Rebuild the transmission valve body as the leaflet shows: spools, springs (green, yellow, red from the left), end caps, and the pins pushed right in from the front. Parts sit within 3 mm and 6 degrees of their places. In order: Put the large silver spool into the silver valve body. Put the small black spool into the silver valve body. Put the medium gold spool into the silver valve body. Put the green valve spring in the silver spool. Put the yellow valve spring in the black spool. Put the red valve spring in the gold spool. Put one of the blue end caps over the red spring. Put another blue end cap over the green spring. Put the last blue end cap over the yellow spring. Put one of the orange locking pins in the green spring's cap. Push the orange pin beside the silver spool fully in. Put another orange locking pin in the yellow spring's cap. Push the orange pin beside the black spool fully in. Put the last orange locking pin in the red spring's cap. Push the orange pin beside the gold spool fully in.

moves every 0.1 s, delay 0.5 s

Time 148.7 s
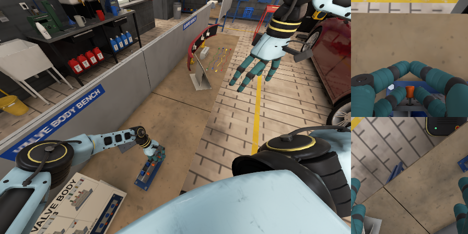C553 R564560334500600500411500455111t519434631i519566631m481566631r481434631e609519273 L477670305546586478457500410000t519507630i519494630m481489631r481513631e421574267

Lt500512501i500488501m500493500r500506500
Lm500492500r500506500
hold
Lm500497500
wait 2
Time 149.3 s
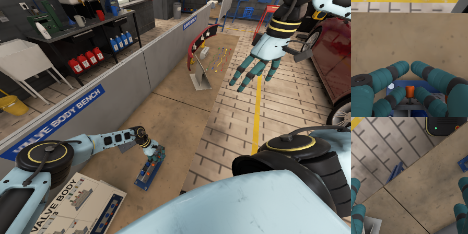C553 R564560334500600500411500455111t519434631i519566631m481566631r481434631e609519273 L477670305546586478457500410009t519513631i519488631m481486631r481515631e421574267

hold
L507500495
L512500490
L511500484
L504500480
L496500484
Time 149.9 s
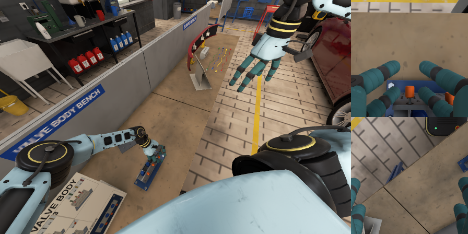C553 R564560334500600500411500455111t519434631i519566631m481566631r481434631e609519273 L477670305546586478457500410022t519519631i519481631m481481631r481519631e421574267

L491500491
L490499497
L491499501
L494499501
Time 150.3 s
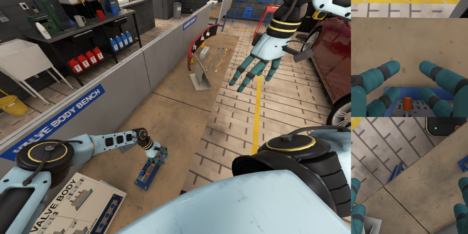C553 R564560334500600500411500455111t519434631i519566631m481566631r481434631e608519273 L480671300546586478457500410022t519519631i519481631m481481631r481519631e420573267

hold
hold
Lm500501500
hold
